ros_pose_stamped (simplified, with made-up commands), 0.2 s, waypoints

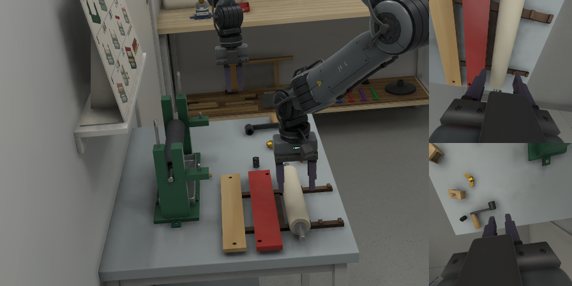R 187 -279 910, -1 17 -99, 100 0 0, 22. L 66 237 864, 0 0 -100, -100 1 0, 60. Base. Camera 195 1562 1648, 3 -89 -45, -100 1 -9
right_pose: {position: {x: 0.1872, y: -0.2788, z: 0.9103}, orientation: {x: -0.703, y: -0.706, z: -0.059, w: 0.062}}
right_gripper: {position: 0.0222}
left_pose: {position: {x: 0.0656, y: 0.2373, z: 0.8641}, orientation: {x: -0.705, y: 0.709, z: 0.001, w: 0.001}}
left_gripper: {position: 0.0601}
base: {forward: 0.0000, left: 0.0000, turn_left: 0.000}

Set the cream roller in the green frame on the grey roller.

right_pose: {position: {x: 0.1871, y: -0.2787, z: 0.9112}, orientation: {x: -0.703, y: -0.706, z: -0.059, w: 0.062}}
left_pose: {position: {x: 0.0656, y: 0.2373, z: 0.8141}, orientation: {x: -0.705, y: 0.709, z: 0.001, w: 0.001}}
base: {forward: -0.0001, left: -0.0004, turn_left: 0.000}
